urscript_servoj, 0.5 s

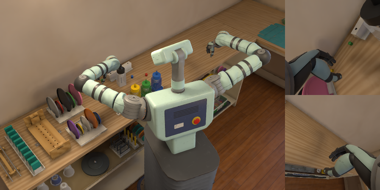R joints 70 114 -61 112 104 -57 50, 484 -458 202, 1 0 -100, 99 -13 1, 30, tips 13 18 104, 20 61 105, 6 61 105. L joints 91 65 -80 101 88 -107 112, 584 281 111, -11 26 -96, -92 -39 0, 34, tips 13 -16 105, 20 -63 105, 6 -63 105. Torso joints 188. Base. Camera -902 561 1361, 68 -26 -68, -36 -93 0
servoj([1.2169, 1.9940, -1.0564, 1.9632, 1.8117, -0.9997, 0.8700]) # right
rq_move(159) # right
set_thumb([0.013, 0.018, 0.104]) # right
set_index([0.020, 0.061, 0.105]) # right
set_middle([0.006, 0.061, 0.105]) # right
servoj([1.5866, 1.1289, -1.3998, 1.7684, 1.5331, -1.8634, 1.9472]) # left
rq_move(147) # left
set_thumb([0.013, -0.016, 0.105]) # left
set_index([0.020, -0.063, 0.105]) # left
set_middle([0.006, -0.063, 0.105]) # left
set_torso([0.188])
set_base([0.000, 0.000, 0.0000])

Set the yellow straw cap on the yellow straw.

set_middle([0.006, 0.062, 0.105]) # right
servoj([1.4936, 1.1232, -1.4081, 1.4282, 1.4585, -1.7744, 1.7966]) # left
